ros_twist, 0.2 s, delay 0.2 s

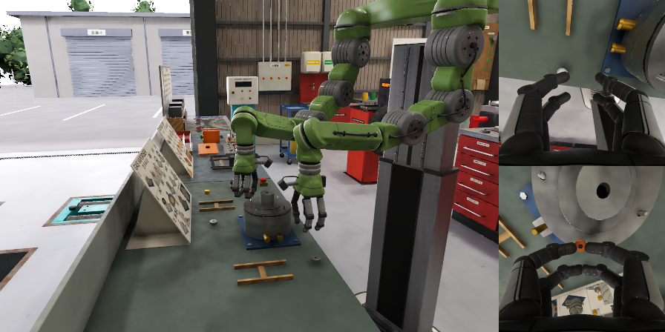R 600 -122 112, 0 0 -100, 73 68 0, 10, tips 18 -14 131, 18 12 131, -18 6 129, -18 -6 130. L 535 118 100, 0 0 -100, -23 -97 0, 37, tips 19 27 146, 18 -26 147, -18 -26 147, -18 27 146. Base. Camera 1107 794 519, -48 -84 -28, -87 50 -1

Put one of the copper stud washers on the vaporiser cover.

right_twist: {linear: {x: -0.001, y: -0.001, z: -0.017}, angular: {x: 0.00, y: 0.00, z: 0.00}}
right_gripper: {position: 0.000}
right_thumb: {thumb_x: 0.000, thumb_y: 0.000, thumb_z: 0.000}
right_index: {index_x: 0.000, index_y: 0.000, index_z: 0.000}
right_middle: {middle_x: 0.000, middle_y: 0.000, middle_z: 0.000}
right_ring: {ring_x: 0.000, ring_y: 0.000, ring_z: 0.000}
left_twist: {linear: {x: 0.000, y: 0.000, z: 0.000}, angular: {x: 0.00, y: 0.00, z: 0.00}}
left_gripper: {position: 0.038}
left_thumb: {thumb_x: 0.000, thumb_y: 0.000, thumb_z: 0.000}
left_index: {index_x: 0.000, index_y: 0.000, index_z: 0.000}
left_middle: {middle_x: 0.000, middle_y: 0.000, middle_z: 0.000}
left_ring: {ring_x: 0.000, ring_y: 0.000, ring_z: 0.000}
cmd_vel: {linear: {x: 0.000, y: 0.000}, angular: {z: 0.00}}
